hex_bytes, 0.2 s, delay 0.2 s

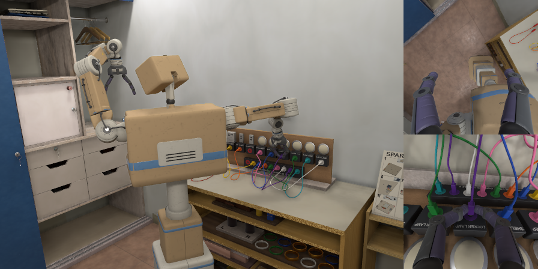R 446 583 1797, 21 94 28, -79 0 61, 7, tips 0 -11 145, 0 12 146. L -431 153 1633, -4 99 15, 95 -1 30, 126, tips 0 75 146, 0 -74 147. Base. Camera 741, -1 23 97, 100 5 0

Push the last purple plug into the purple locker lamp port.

7D07F9810800800800FFF80082C7D68007CD7BF7FC7F8800800800800000800800800800800800800800800
